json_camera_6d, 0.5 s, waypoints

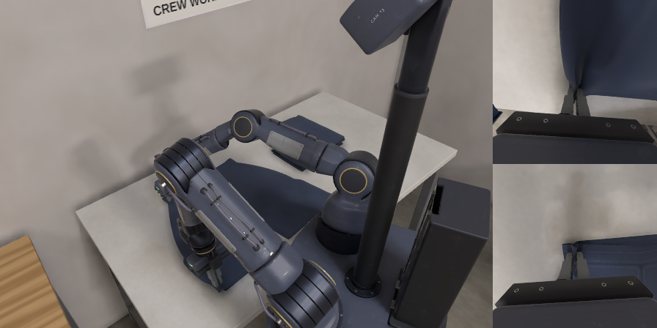R -288 125 1408, -17 61 77, 73 -45 51, 7. L -87 346 1093, 22 87 44, 73 -45 52, 5. Base. Camera 983, -5 -78 -62
{"right": {"position": [-0.288, 0.125, 1.408], "rotation": [-0.665, -0.649, 0.369, 0.728, -0.454, 0.514], "gripper": 0.007}, "left": {"position": [-0.087, 0.346, 1.093], "rotation": [-0.648, -0.209, 0.732, 0.729, -0.449, 0.517], "gripper": 0.005}, "base": [0.000, 0.000, 0.000]}

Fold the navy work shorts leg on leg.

{"right": {"position": [-0.283, 0.102, 1.396], "rotation": [-0.665, -0.650, 0.368, 0.728, -0.455, 0.513], "gripper": 0.007}, "left": {"position": [-0.077, 0.295, 1.068], "rotation": [-0.647, -0.206, 0.734, 0.729, -0.449, 0.516], "gripper": 0.004}, "base": [0.000, 0.000, 0.000]}
